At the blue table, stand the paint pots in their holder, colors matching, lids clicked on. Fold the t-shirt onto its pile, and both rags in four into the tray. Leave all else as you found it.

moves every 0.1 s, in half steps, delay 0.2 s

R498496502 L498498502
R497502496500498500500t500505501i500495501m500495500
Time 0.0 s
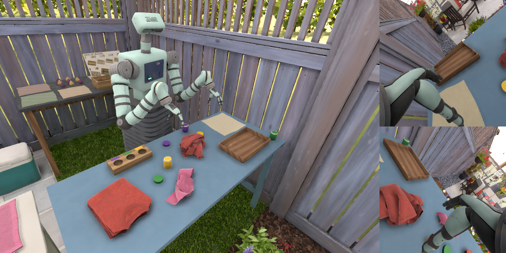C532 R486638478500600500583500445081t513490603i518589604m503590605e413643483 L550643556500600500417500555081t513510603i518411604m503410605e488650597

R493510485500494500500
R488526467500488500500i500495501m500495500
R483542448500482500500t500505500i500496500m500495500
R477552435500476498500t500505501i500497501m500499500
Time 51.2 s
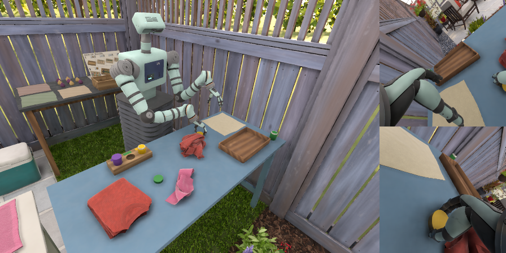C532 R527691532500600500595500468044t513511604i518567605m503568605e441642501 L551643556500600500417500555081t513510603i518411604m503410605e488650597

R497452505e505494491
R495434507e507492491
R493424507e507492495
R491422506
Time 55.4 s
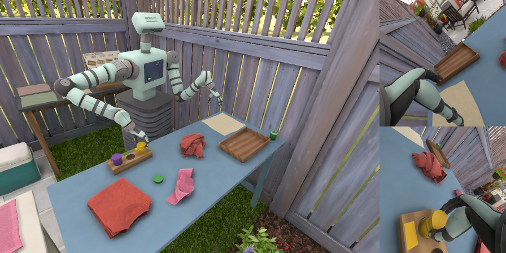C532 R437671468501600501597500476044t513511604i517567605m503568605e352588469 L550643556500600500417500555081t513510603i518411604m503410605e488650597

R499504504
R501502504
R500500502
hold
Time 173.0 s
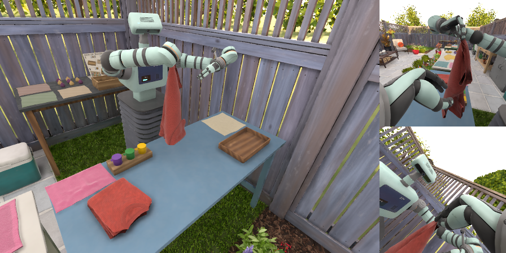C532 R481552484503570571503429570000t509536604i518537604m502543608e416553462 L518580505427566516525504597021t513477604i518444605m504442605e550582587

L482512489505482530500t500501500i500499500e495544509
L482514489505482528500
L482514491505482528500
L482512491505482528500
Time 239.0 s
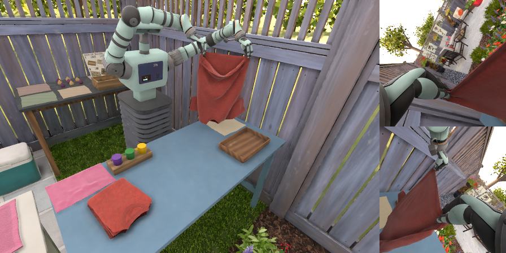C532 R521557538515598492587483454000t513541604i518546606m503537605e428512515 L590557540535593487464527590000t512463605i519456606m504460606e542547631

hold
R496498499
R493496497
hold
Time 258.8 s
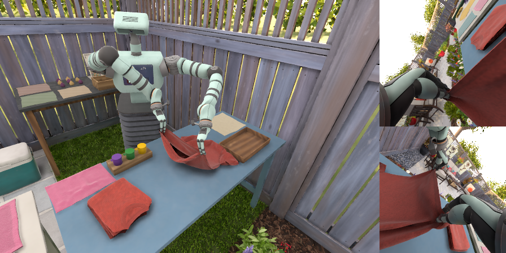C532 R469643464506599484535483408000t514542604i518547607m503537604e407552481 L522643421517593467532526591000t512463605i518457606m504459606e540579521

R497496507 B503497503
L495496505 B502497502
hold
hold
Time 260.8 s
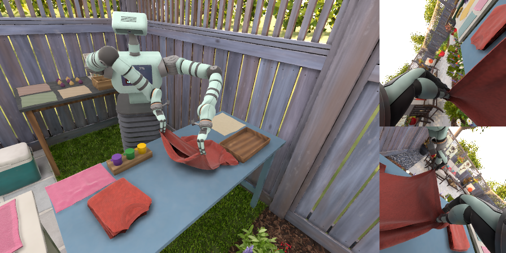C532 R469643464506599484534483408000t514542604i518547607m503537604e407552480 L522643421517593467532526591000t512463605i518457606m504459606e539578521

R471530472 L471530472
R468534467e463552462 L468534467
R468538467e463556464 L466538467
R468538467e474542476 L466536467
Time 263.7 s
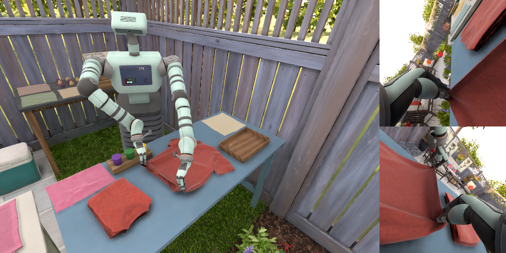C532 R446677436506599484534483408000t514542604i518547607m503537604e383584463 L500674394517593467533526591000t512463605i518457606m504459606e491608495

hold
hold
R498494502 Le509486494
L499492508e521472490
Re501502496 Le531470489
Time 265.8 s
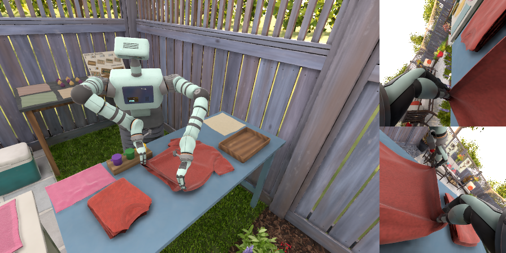C532 R446677437506598484534482408000t514542604i518547607m503537604e379590454 L500673395517593466533527591000t512463605i518457606m504459606e521602492

Re494514491 Le507508493
Re494514491 L496498503e507508493
L498500502e505510493
R500498500 Le501508494
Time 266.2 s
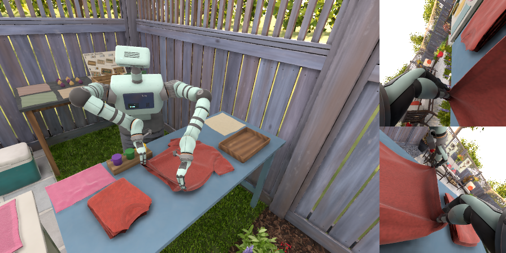C532 R446677437506598483534482408000t514542604i518547607m503537604e377592452 L500673395517593466533527591000t512463605i518457606m504459606e524603491

hold
Re499510496 L499500504e495506493
Le494508491
L498502502
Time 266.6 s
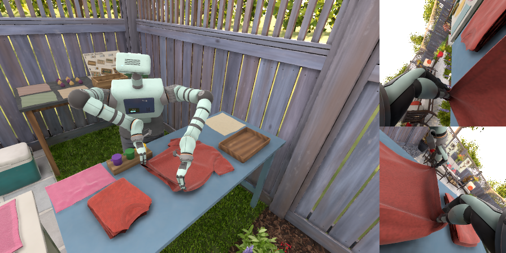C532 R446677436506598483534482408000t514542604i518547607m503537604e377593451 L500674395517593466533527591000t512463605i518457606m504459606e526604491

hold
hold
hold
hold
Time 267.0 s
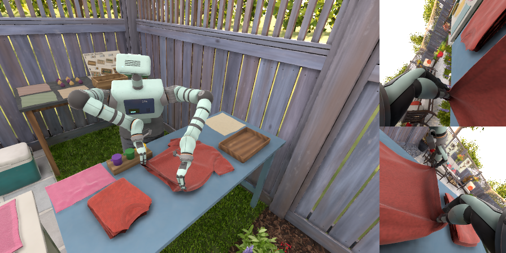C532 R446677436506598483534482408000t514542604i518547607m503537604e376594450 L501674395517593466533527591000t512463605i518457606m504459606e526604491

hold
hold
hold
hold
hold
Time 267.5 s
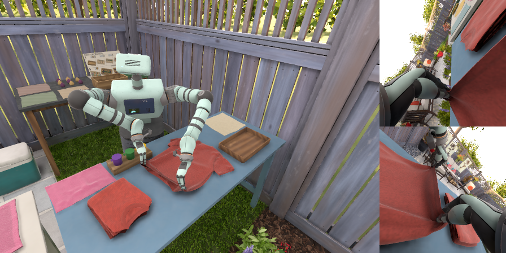C532 R446677436506598483534482408000t514542604i518547607m503537604e376594450 L500674395517593467533527591000t512463605i518457606m504459606e526604491

R496502501502500500500 L496504501
R496506499504500501500 L493510497502500500500
R495512495507500503500 L490516491
R493516493509500503500 L486522488502500502500
R490518491509500503500 L484528487
R488520490509500503500 L483530485502500502500
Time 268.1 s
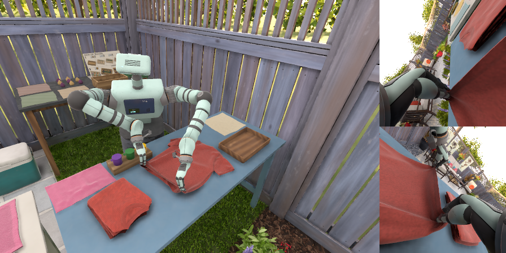C532 R446679436505599486534485407000t514542604i518547607m503537604e376595450 L500676394517593467533526591000t512463605i518457606m504459606e524605490

R486520488511500504500 L483528483504500501500
R485522484511500504500 L481526483504500501500
R483522483509500503500 L481524483504500501500
R483520483507502503500 L483522485
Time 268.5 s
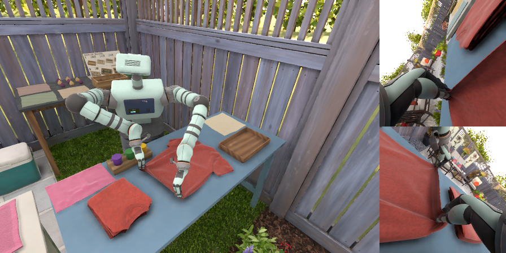C532 R443683434502600494535493406000t514542604i518547607m503537604e373598448 L496683390516594470532524592000t512463605i518457606m504459606e519610485

R487514486504502501500 L486514488502500502500
R493508493504500501500 L491508493
R495502497
hold
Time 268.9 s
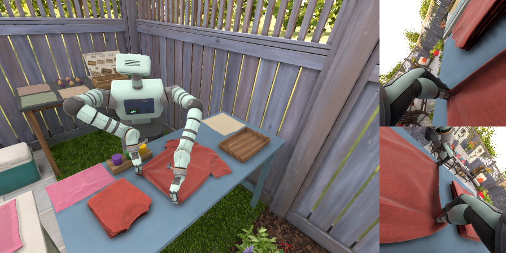C532 R440688430501600499534499406000t514542604i518547607m503537604e371602447 L493688386515595473532521592000t512463605i518457606m504459606e511612480

L499498506
hold
hold
hold
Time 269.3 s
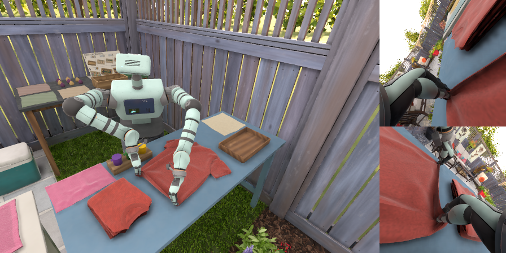C532 R440689429500600500534500406000t514542604i518547607m503537604e370602447 L492689385514595473532521592000t512463605i518457606m504459606e510612479

L499498506
L499500508
hold
hold
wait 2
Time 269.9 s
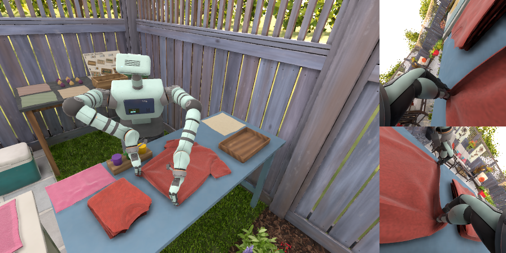C532 R440689429500600500534500406000t514542604i518547607m503537604e370602447 L492689385515595473532521592000t512463605i518457606m504459606e510613479

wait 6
Rt502523489i498479491m501495497 Lt504472487i497519491m500509494
Rt501508496i499492497m500506501 Lt502488494i499507496m500499497
Rt499487501i500505498m500516501 Lt501509499i499491500m499488499
Rt499479501i500511499m499518502 Lt500518500i499489499m499486500
Rt500481500i499513498m501515500 Lt500520499i499485499m499487499
Rt499484499i499509499m501512499 Li499489499m499490499
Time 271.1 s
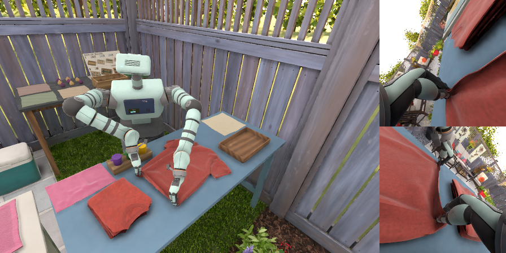C532 R440689429500600500534500406000t514541604i518549607m503541605e370602447 L492689385515595473532521592000t513462604i519454606m504455605e510613479

Rt500493500i500503500m501506500 Lt500506500i499494500m499495500
Lt500501500i500499500
hold
Ri500499500 Lt500499500
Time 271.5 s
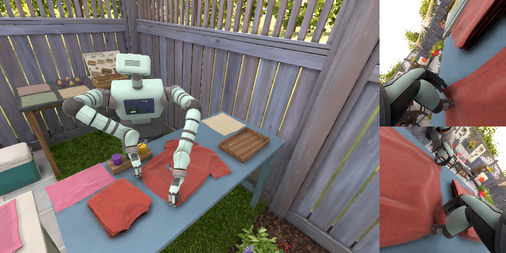C532 R440689429500600500534500406026t513521604i517560605m504559605e370602447 L492689385514595473532521592028t513481604i518440605m503441605e510613479

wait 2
R498490502 L499490506
R496480503e499486504 L499480506
R496466501 L497466507e496482501
R495454497 L497454505e499478504
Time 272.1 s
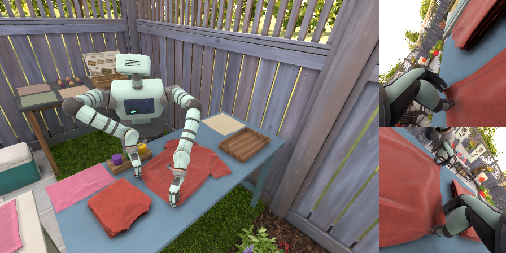C532 R440688429500600501534501406027t513520605i518559605m504559606e370602447 L493688385514595473532521592027t513481604i518441605m503441605e510612480

R493450495 L496450503e494476503
R493446495 L492446499e495476505
R493446493 L489448498e500490502
R493448493 L489450496e505498503
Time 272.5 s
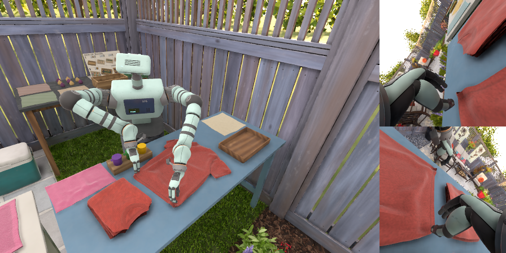C532 R439678428500600500534500406027t513520605i518559605m504559606e367595449 L492678385514595473532521592027t513481604i518441605m503441605e510606481

R493450493 L489450494
R493454493 L489454494
R493464495 L491464497
R496476499 L494476499
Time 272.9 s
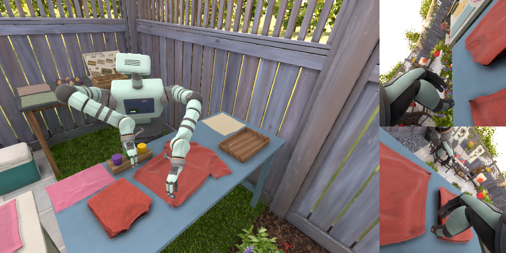C532 R437668426500600500534500406027t513520605i518559605m504559606e363588452 L490668383514595473532521592027t513481604i518441605m503441605e511603482

R498488500 L496486501
hold
hold
hold
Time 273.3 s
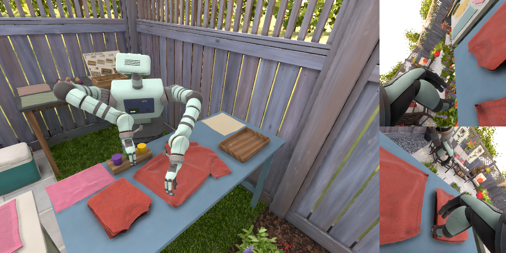C532 R436664425500600500534500406027t513520605i518559605m504559606e361586454 L489664382515595473532521592027t513481604i518441605m503441605e511602482

hold
hold
L499496504
hold
L498496502
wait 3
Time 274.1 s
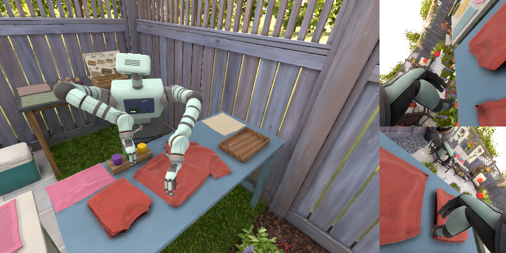C532 R436664425500600500534500406027t513520605i518559605m504559606e361586454 L489664382514595473532521592027t513481604i518441605m503441605e511602482

B501497506
B503491518
B505485530
B506480541
B508475552
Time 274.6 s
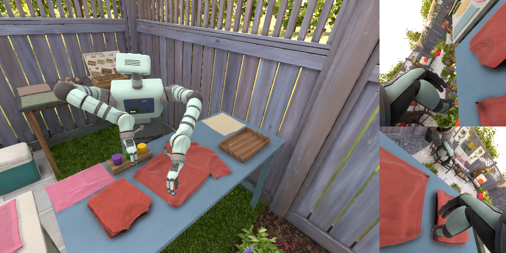C532 R439664425500600500536500407027t513520605i518559605m504559606e363586451 L492664383515595473530522593027t513481604i518441605m503441605e511602483

R498496502 L497496505 B510471561
B512467567
B513465572
B513464575
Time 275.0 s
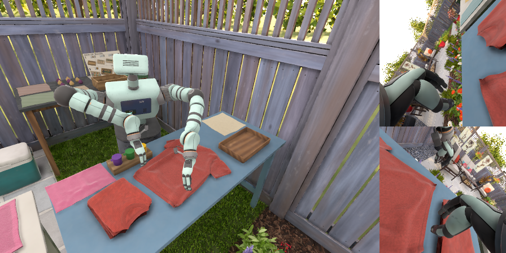C532 R450664424500600500550500414027t513520605i518559605m504559606e371586438 L509664390519595476515521596027t513481604i518441605m503441605e513602493

B513464576
B513464574
B512466571
B511469565
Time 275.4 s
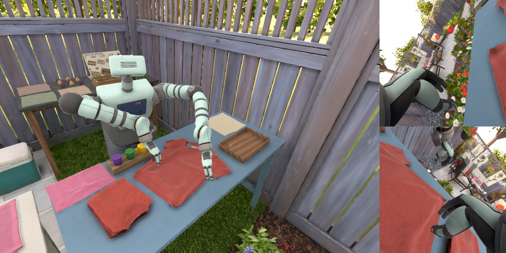C532 R467664425500600500568501427027t513520605i518559605m504559606e387586422 L532664406524595481493521597027t513481604i518441605m503441605e513603506

B510472557
B508477547
B506482537
B504488525
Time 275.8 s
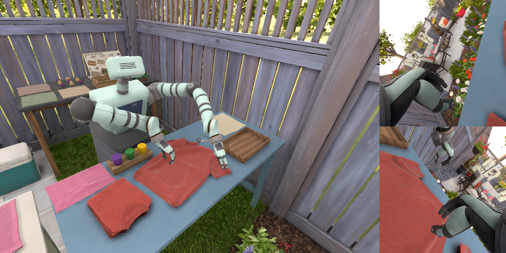C532 R481664429500600500581500442027t513520605i518559605m504559606e403586410 L549664423527595486474521594027t513481604i518441605m503441605e510602518

B502494513
hold
hold
hold
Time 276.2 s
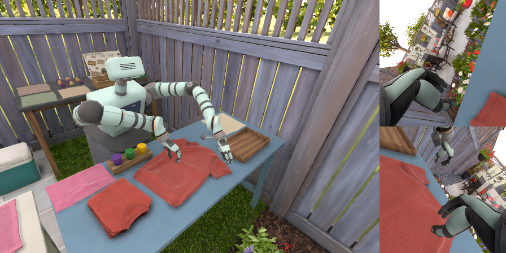C532 R487664432500600500586500449027t513520605i518559605m504559606e411586406 L555664431528595488466521592027t513481604i518441605m503441605e508602523

hold
R498498498
R500500490 L496500503500498502500
R503504479500502500500 L497504505501496504500
